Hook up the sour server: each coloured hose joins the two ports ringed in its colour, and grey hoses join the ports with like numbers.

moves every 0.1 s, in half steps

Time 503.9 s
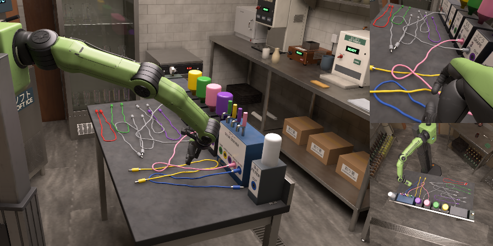C525 R510689554471595495504507600008t517531606i518563608m506544574r490540566e476593519

R484554485498498482500
R490542493498502484500
R496522499
hold
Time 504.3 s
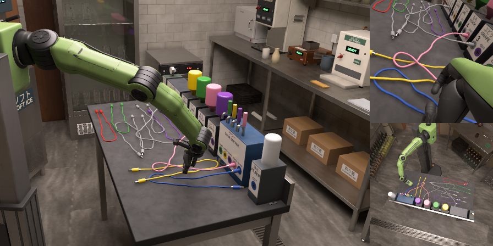C525 R508696553479598494505507600008t517531606i518563608m506544574r490540566e475595516

hold
hold
R493516500501504496500
R483534501500508493500
R478544500502510489500
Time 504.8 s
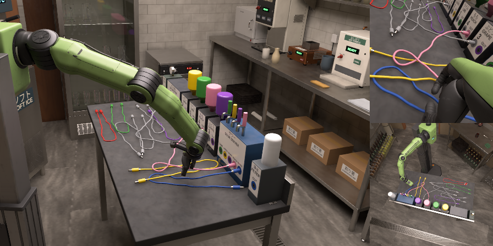C525 R507700553482598495508507599008t517531606i518563608m506544574r490540566e474596514

R478546500505510489500
R480542501505510489500
R483540501502510489500
R486534500502508489500
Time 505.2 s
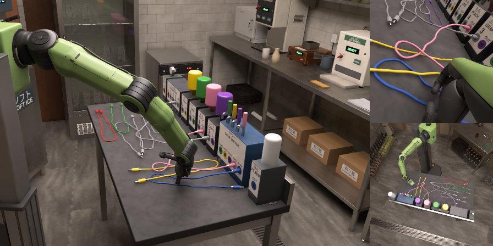C525 R503710553490599498516503599008t517531606i518563608m506544574r490540566e470603508

R489528502503506492500
R492524502503506492500
R494520501502504494500
R497510501
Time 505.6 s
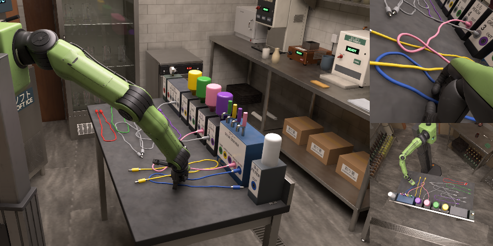C525 R501715553495600500520501598008t517531606i518563608m506544574r490540566e467608505

hold
R498502499500500500500
hold
Rt500504500i500496501
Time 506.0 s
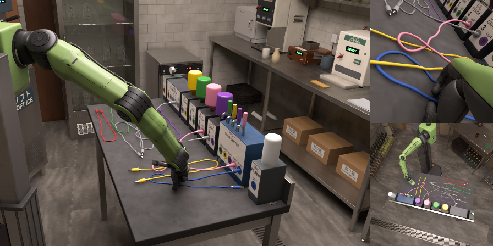C525 R501715553496600501521500598008t517531606i518563607m506544574r490540566e467609505

R500500500
Rt500504500i500496500
Ri500495500
Rt500502500i501495500
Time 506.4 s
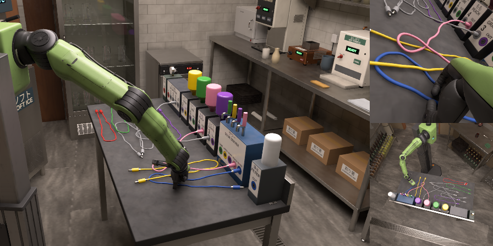C525 R501715554496600501521500598001t517535606i518560608m506544574r490540566e467609505

hold
Rt500502500i500496500
Ri500496500
Rt500502500i500496500
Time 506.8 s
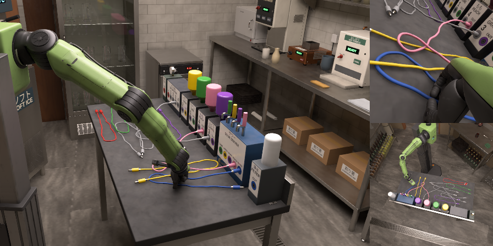C525 R501715554496600501521500598000t517538606i519554608m506544574r490540566e467608505

Rt500502500i500496500
Rt500504500i501496500
R499502497i501495500
Rt500500499i500499499
Rt500503498i500496498m500500499r500501499
Rt500505497i500495497m500500497r500500497
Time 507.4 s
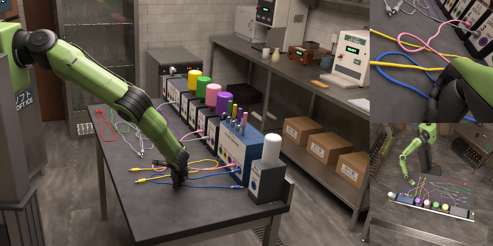C525 R501715554496600501521500598000t518537606i519554608m506544574r490540566e467608505

Ri501495498
Rm500500497r500500497
Rm500500497r500500497
Rm500500497r500500497
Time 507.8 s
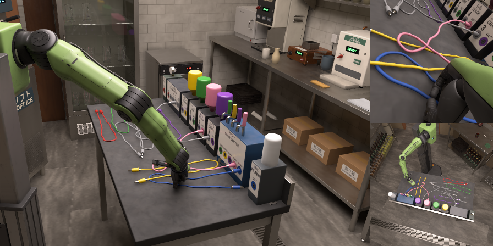C525 R501715554496600501521500598000t518538606i519554608m506544570r490540562e467608505

Rm500500497r500500497
Rm500500497
R500500500m500500497r500501498
R501494498499500502500m500501498
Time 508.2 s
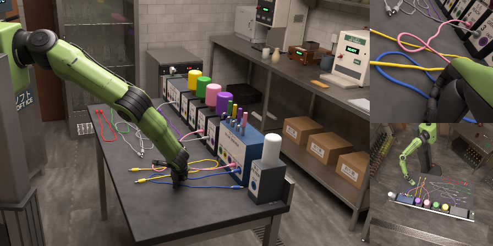C525 R501715554496600501521500598000t518538606i519554608m506544566r490541559e467608505

R499488497497498505500r500501499
R498480499496496507500r500501499
R500474500496494509500
R502466501497492512500
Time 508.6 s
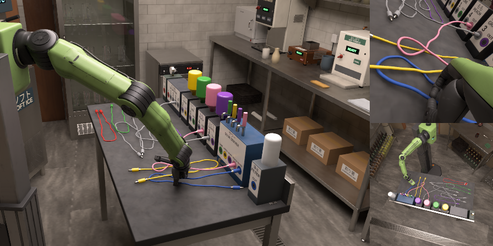C525 R501711553491600498518503598000t518538607i519553608m506545565r490542557e469604507

R502464501496492514500
R502476501496494509500
hold
R498498499
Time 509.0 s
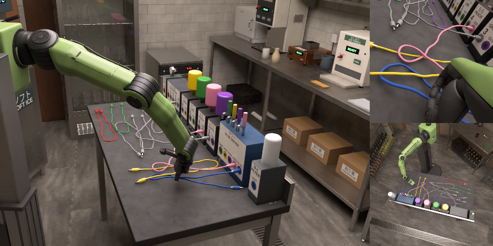C525 R501706554484599495513507599000t518538607i519553608m506545565r490542557e472599511

hold
hold
hold
R501498477501494503500
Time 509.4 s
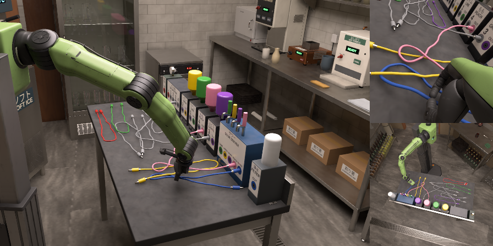C525 R501706553484599495513507599000t518538607i519553608m506545565r490542557e472599511

R502494451504488505500
R500492431507484504500
R498490420507480504500
R496488411506480502500
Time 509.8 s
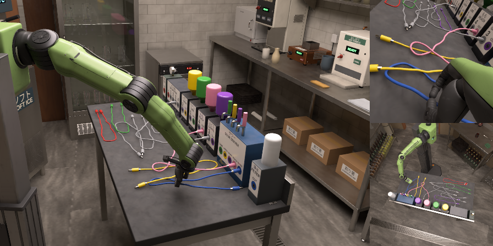C525 R501705540481598497501503600000t518538607i519553608m506545565r490542557e470601506

R495490410508482498500
R491498415506484494500
R488510427504488491500
R489524452501496488500
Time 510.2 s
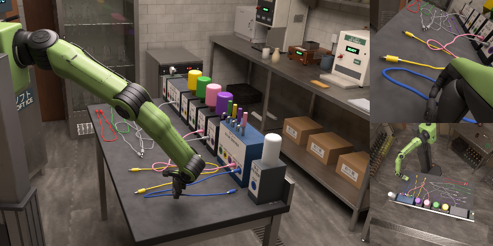C525 R499705522486599500489499599000t518538607i519553608m506545565r490542557e466604499

R491530477498500489500
R494520494497500493500
hold
R500502500498500499500
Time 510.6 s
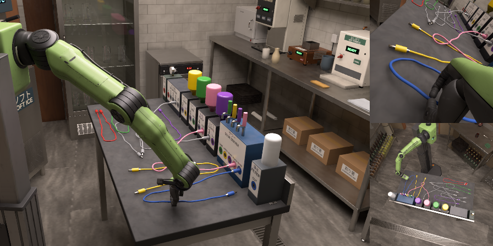C525 R498709518491600499489500599000t518538607i519553608m506545565r490542557e464606497

hold
hold
R500498500
Rt500499500i500503499m500500502r500500502
Rt499488502i498515500r500499505
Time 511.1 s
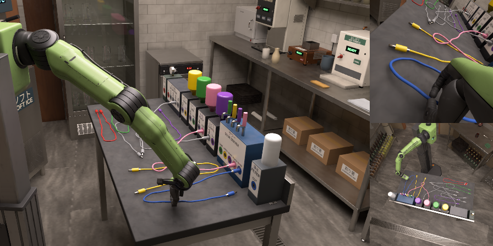C525 R499709518492600498489501599000t518537607i519555608m506545566r490542559e464606497

Rt498480501i497522500m500500505r500498508
Rt498484499i497519500m500500506
Rt499489499m500500506
Rm500499504
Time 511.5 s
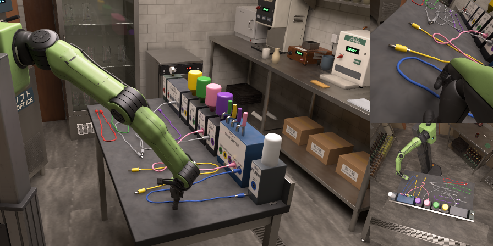C525 R499709518492600498489501599028t516518607i516577608m506545573r490540566e464606497

Rt500498500
Rm500499501
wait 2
R502484501504498505500
R503466499507496512500
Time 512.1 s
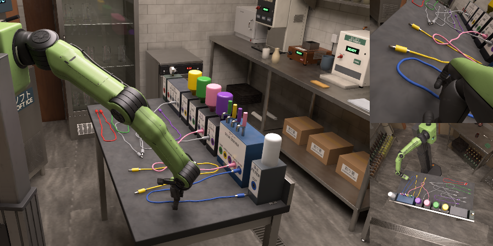C525 R499708518490600500489499599029t516517607i516577608m506543574r490540566e464606497

R506450499508494517500
R506442499508492520500
R504438501508492520500
R503436499507492519500
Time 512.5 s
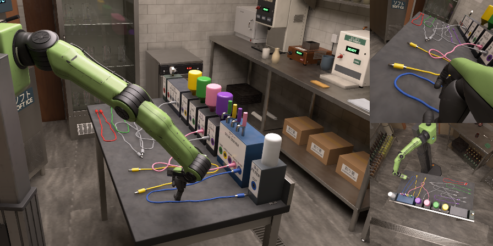C525 R499696518476597505484491598029t516517607i516577608m506543574r490540566e466604500

R500440500508492517500
R498448499507494514500
R498456499504496512500
R498466499502496508500
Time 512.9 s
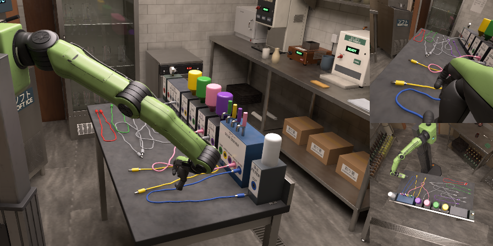C525 R499684518465593508480485597029t516517607i516577608m506543574r490540566e468603503

R497482501501498506500
R497494501
hold
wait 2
Rt501498504i499503505
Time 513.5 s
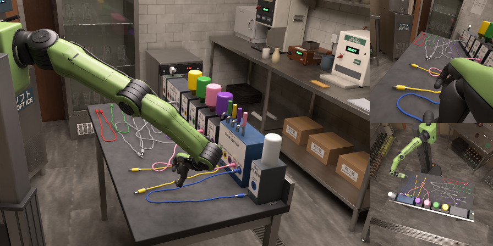C525 R499682518463593508480484597029t516517607i516577608m506543574r490540566e468602503

Rt503491512i499512514
Rt501481516i499521515
Rt499477511i501522508
Rt499482504i501513502
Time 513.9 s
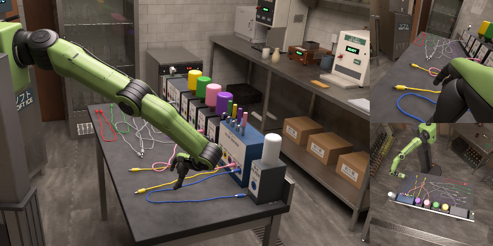C525 R499682518463593508480484597059t517498623i515600624m506543574r490540566e468602503

Rt498490500i500506500
hold
hold
R510498514493506503500t499508501i500496501
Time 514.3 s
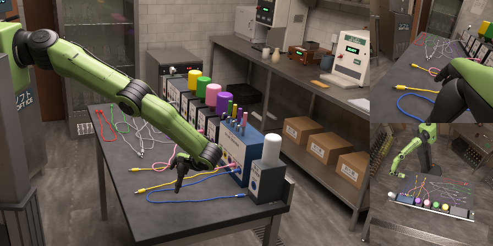C525 R499682518463593508480484597071t515488623i515606624m506543574r490540566e468602503

R523496527487514506500t500511501i500488502
R531494540481520507500t500514501i500488502
R537492546478524507500t500512500i500487500
R537492549478528507500t500512500i500489500
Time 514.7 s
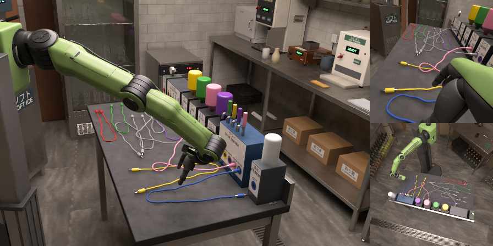C525 R505681526459591501495496600049t515503625i515592626m506543574r490540566e471599508

R537494549478530507500t500513500i500490500
R537494549479532506500t500513500i500488500
R537496549481532504500t500510500i500489500
R535498549483534503500t500509500i500488500
